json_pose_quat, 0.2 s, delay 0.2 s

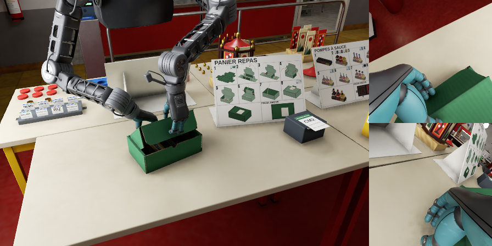R 345 -111 829, 1 1 -100, -10 99 1, 25, tips 15 27 125, 23 67 125, 7 67 125, -10 40 66. L 507 -75 960, -56 -5 -83, -82 -8 56, 45, tips 15 -16 124, 24 -77 125, 7 -76 124, -10 -40 66. Base. Camera 1310 -397 1474, -78 37 -51, 44 90 -3
{"right": {"position": [0.345, -0.111, 0.829], "rotation": [0.003, -0.051, 0.999, 0.003], "gripper": 0.025, "thumb": [0.015, 0.027, 0.125], "index": [0.023, 0.067, 0.125], "middle": [0.007, 0.067, 0.125], "ring": [-0.010, 0.040, 0.066]}, "left": {"position": [0.507, -0.075, 0.960], "rotation": [0.215, 0.706, -0.644, -0.199], "gripper": 0.045, "thumb": [0.015, -0.016, 0.124], "index": [0.024, -0.077, 0.125], "middle": [0.007, -0.076, 0.124], "ring": [-0.010, -0.040, 0.066]}, "base": [0.000, 0.000, 0.000]}

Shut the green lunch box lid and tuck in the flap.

{"right": {"position": [0.346, -0.111, 0.829], "rotation": [0.001, -0.048, 0.999, 0.003], "index": [0.024, 0.067, 0.125], "ring": [-0.010, 0.041, 0.067]}, "left": {"position": [0.499, -0.076, 0.939], "rotation": [0.289, 0.677, -0.622, -0.266], "thumb": [0.015, -0.017, 0.124], "middle": [0.006, -0.077, 0.126]}}
